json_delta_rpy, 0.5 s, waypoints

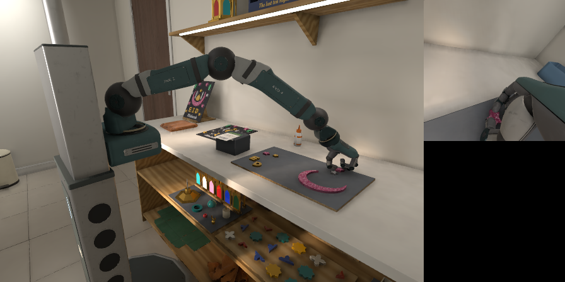R 629 -502 8, 17 11 -98, 52 -85 0, 6, tips 18 29 107, 19 56 108, 7 44 67. Base. Camera -206 -765 379, 61 72 -32, 76 -65 -2

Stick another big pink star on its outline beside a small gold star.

{"arm": {"position": {"x": 2.7, "y": 88.5, "z": 60.8}, "rotation": {"roll": -1.1, "pitch": 1.1, "yaw": 7.6}, "grip": 0.00, "thumb": {"thumb_x": -0.4, "thumb_y": 1.9, "thumb_z": -1.4}, "index": {"index_x": 1.0, "index_y": -4.2, "index_z": -2.4}, "middle": {"middle_x": 0.0, "middle_y": 1.0, "middle_z": -3.5}}}
